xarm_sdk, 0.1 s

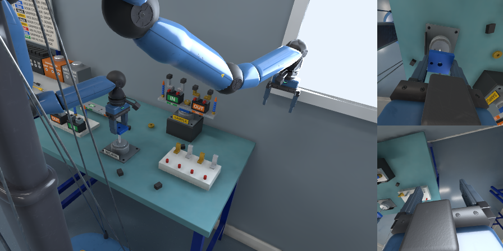R 624 -511 320, 0 0 -100, 0 -100 0, 94. L 338 71 134, 1 0 -100, 100 -4 1, 56. Base. Camera -370 -573 779, 77 34 -55, 46 -88 10
right.set_servo_cartesian([623.8, -510.6, 319.7, 180.0, 0.0, 0.0])
right.set_gripper_position(850)
left.set_servo_cartesian([338.0, 71.0, 133.9, 179.6, -0.1, 87.7])
left.set_gripper_position(505)
base.move(0.0, 0.0, 0.0)

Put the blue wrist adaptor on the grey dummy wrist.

right.set_servo_cartesian([625.0, -511.1, 318.7, 180.0, 0.0, 0.0])
left.set_servo_cartesian([338.2, 70.9, 126.6, 179.8, -0.1, 89.4])
left.set_gripper_position(415)
base.move(0.1, 0.0, 0.0)
